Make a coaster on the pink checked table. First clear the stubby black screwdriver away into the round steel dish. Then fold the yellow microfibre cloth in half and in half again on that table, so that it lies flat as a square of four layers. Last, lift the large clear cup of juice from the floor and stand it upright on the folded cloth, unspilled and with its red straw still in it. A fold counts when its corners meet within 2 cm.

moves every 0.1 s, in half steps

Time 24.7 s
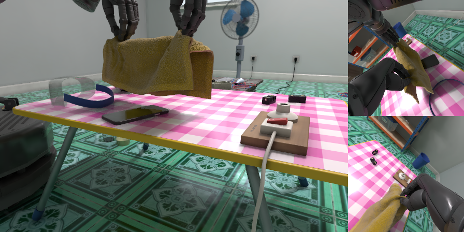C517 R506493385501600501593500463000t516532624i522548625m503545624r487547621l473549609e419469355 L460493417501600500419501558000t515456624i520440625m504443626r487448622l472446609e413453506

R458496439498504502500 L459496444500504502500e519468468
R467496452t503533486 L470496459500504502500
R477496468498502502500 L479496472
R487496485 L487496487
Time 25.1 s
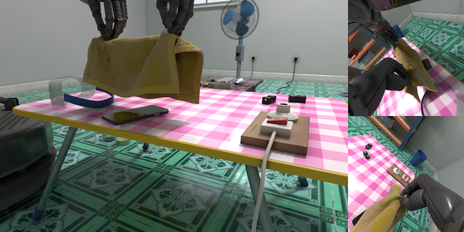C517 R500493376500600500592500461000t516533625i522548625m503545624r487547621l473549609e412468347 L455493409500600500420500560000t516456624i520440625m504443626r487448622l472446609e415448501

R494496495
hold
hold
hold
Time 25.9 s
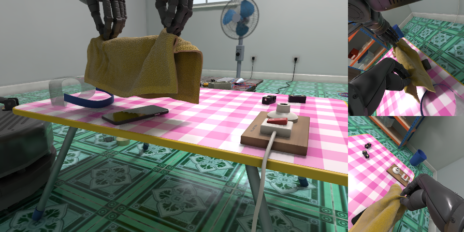C517 R500493376500600500592500461000t516533625i522548625m503545624r487547621l473549609e412468346 L455493409500600500420500560000t516456624i520440625m504443626r487448622l472446609e415449500

hold
hold
hold
hold
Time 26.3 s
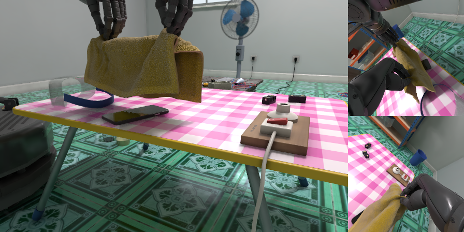C517 R500493376500600500592500461000t516533625i522548625m503545624r487547621l473549609e412468346 L455493409500600500420500560000t516456624i520440625m504443626r487448622l472446609e415449500

hold
hold
hold
hold
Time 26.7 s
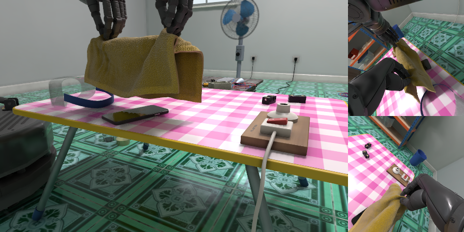C517 R500493376500600500592500461000t516533625i522548625m503545624r487547621l473549609e412468346 L455493409500600500420500560000t516456624i520440625m504443626r487448622l472446609e415449500

hold
hold
hold
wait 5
R505504507 L505506507
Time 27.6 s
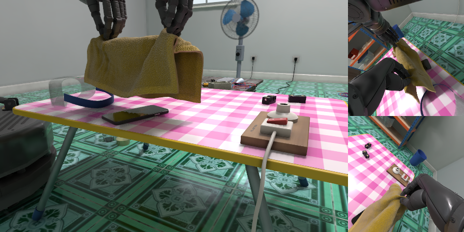C517 R500493376500600500592500461000t516533625i522548625m503545624r487547621l473549609e412468346 L455493409500600500420500560000t516456624i520440625m504443626r487448622l472446609e415449500

R513514511 L515514514
R524528522502500498500 L526528523500500498500
R535538530 L535538530
R541546536504500498500 L541548536
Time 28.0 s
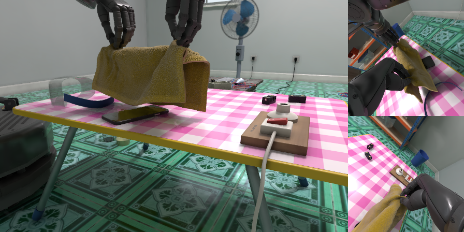C517 R504498380500600501592500461000t516533625i522548625m503545624r487547621l473549609e414470351 L460498412500600500420500560000t516456624i520440625m504443626r487448622l472446609e414450502

R542552540 L542552540
R540554542502500496500 L542556542e492512515
R538554544502500496500 L538556544e493510513
R536556544504500496500 L536556546
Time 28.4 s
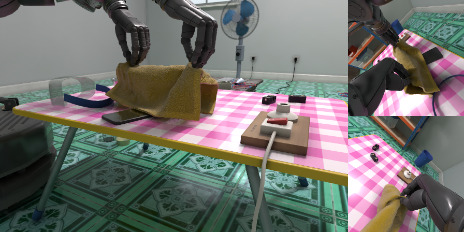C517 R514511389501600504592500461000t516533625i522548625m503545624r487547621l473549609e419472361 L469511422500600500420500560000t515456624i520440625m504443626r487448622l472446609e413453506

R536556546 L534558546
R532558545504502498500 L534558546
R533556548 L533556548
R535552548502500496500 L535552550
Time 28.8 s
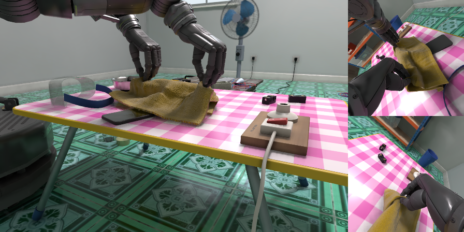C517 R521523398502600506592501461000t516533625i522548625m503545624r487547621l473549609e423473372 L476523431500600500420500560000t516456624i520440625m504443626r487448622l472446609e411456507

R537548552502500496500 L537548552
R539538554 L541540556
R542528559502500498500 L540530558
R541516556 L541518556
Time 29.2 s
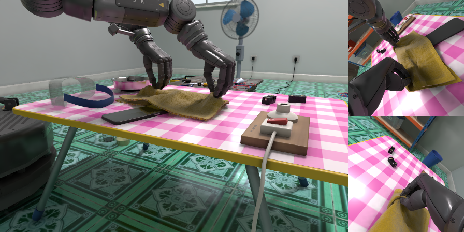C517 R530531410503600508592500461000t516533625i522548625m503545624r487547621l473549609e430470386 L485531442500600500420500560000t516456624i520440625m504443626r487448622l472446609e410457506

R535508550 L535508550
R526502539 L526502539
R517498528 L518498526
R507496513 L507496513
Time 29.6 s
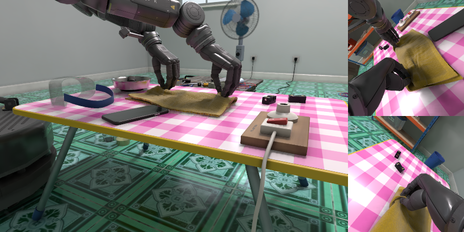C517 R535533417503600508592500461000t516533625i522548625m503545624r487547621l473549609e438461398 L490533449500600500420500560000t516456624i520440625m504443626r487448622l472446609e411456506

R500494504
L498496502
hold
hold
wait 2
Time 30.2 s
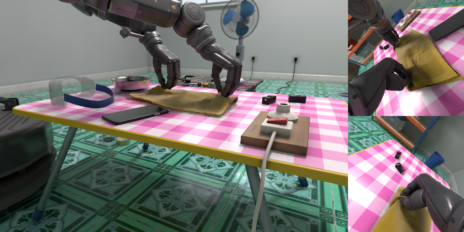C517 R535533417503600508592500461000t516533625i522548625m503545624r487547621l473549609e438461399 L490532449501600500420500560000t516456624i520440625m504443626r487448622l472446609e411456505

R494494499 L496496502
hold
hold
hold
R499494510504500498500 L501496512
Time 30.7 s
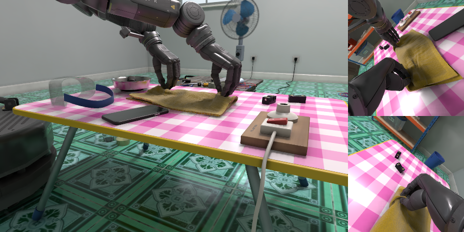C517 R535533417503600508592500461000t516533625i522548625m503545624r487547621l473549609e438461398 L490532449501600500420500560000t516456624i520440625m504443626r487448622l472446609e411456506

R502494520508500497500 L504496522e504494504
R505494527513500495500 L507496529
R506494525513500495500 L505496527
R500496516 L502496516
